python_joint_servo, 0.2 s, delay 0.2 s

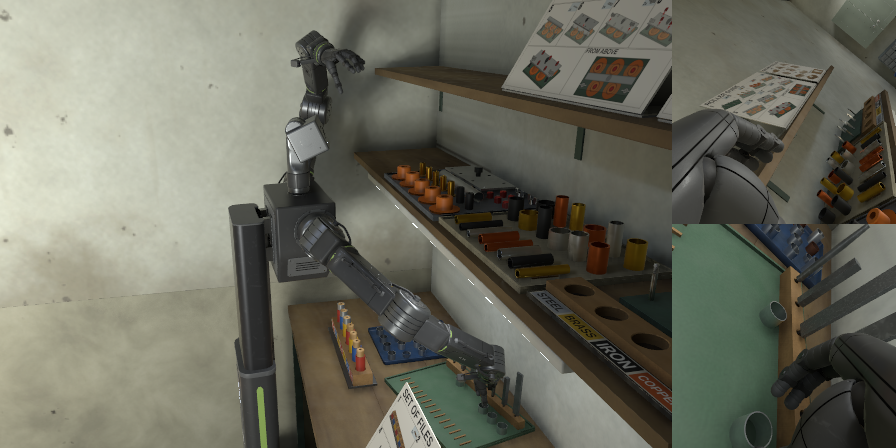R joints 49 62 -83 70 129 -42 -98, 476 -370 854, 11 -3 -99, 30 95 0, 38, tips 13 14 104, 20 64 105, 5 64 105, -8 34 55, -18 33 50. L joints 157 21 -63 81 124 -65 25, 180 -84 1701, 30 -53 -80, -18 79 -59, 81, tips 13 10 103, 18 -89 104, 3 -90 105, -11 -90 102, -24 -88 86. Torso joints 850. Base. Camera -227 -1563 1816, 23 92 -32, 97 -25 -2
right.servo_j([0.852, 1.082, -1.456, 1.214, 2.259, -0.739, -1.713])
right.gripper.move(0.038)
right.move_thumb(0.013, 0.014, 0.104)
right.move_index(0.020, 0.064, 0.105)
right.move_middle(0.005, 0.064, 0.105)
right.move_ring(-0.008, 0.034, 0.055)
right.move_little(-0.018, 0.033, 0.050)
left.servo_j([2.734, 0.370, -1.091, 1.409, 2.170, -1.130, 0.432])
left.gripper.move(0.081)
left.move_thumb(0.013, 0.010, 0.103)
left.move_index(0.018, -0.089, 0.104)
left.move_middle(0.003, -0.090, 0.105)
left.move_ring(-0.011, -0.090, 0.102)
left.move_little(-0.024, -0.088, 0.086)
torso.move(0.850)
base.move(0.000, 0.000, 0.000)

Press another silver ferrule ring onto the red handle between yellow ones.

right.servo_j([0.828, 1.012, -1.474, 1.108, 2.311, -0.725, -1.798])
right.gripper.move(0.026)
right.move_thumb(0.013, 0.019, 0.104)
right.move_index(0.020, 0.057, 0.105)
right.move_middle(0.005, 0.056, 0.105)
right.move_little(-0.017, 0.033, 0.050)
left.servo_j([2.735, 0.370, -1.091, 1.409, 2.170, -1.130, 0.433])
